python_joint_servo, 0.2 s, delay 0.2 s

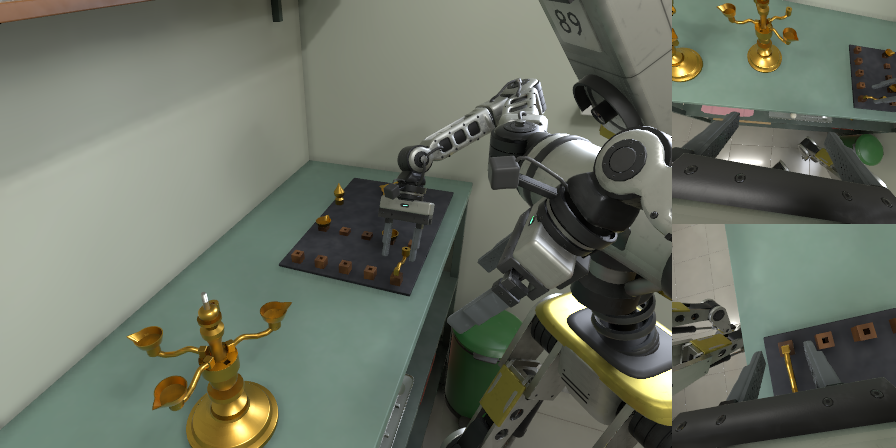R joints 86 134 -110 139 -83 53 -52, 197 -364 81, 32 35 -88, 73 -68 0, 51. L joints 115 46 -76 137 -80 74 -132, 313 47 327, 37 -44 -82, -76 -65 0, 110. Torso joints 414. Base. Camera 593 381 665, -27 -81 -52, -94 34 -3
right.servo_j([1.502, 2.346, -1.922, 2.421, -1.440, 0.924, -0.905])
right.gripper.move(0.051)
left.servo_j([2.009, 0.796, -1.322, 2.388, -1.396, 1.289, -2.301])
left.gripper.move(0.110)
torso.move(0.414)
base.move(0.000, 0.000, 0.000)

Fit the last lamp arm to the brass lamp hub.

right.servo_j([1.500, 2.342, -1.943, 2.412, -1.449, 0.909, -0.913])
right.gripper.move(0.025)
